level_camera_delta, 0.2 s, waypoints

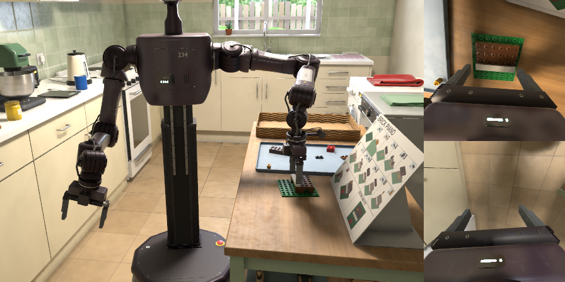R -424 639 1099, -27 96 0, 96 27 -1, 110. L 288 565 1267, 3 100 0, -1 0 -100, 106. Base. Camera 623, -1 33 95, 100 2 0

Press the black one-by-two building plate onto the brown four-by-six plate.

R500500500500500500500 L512491519500499500460 B500500500
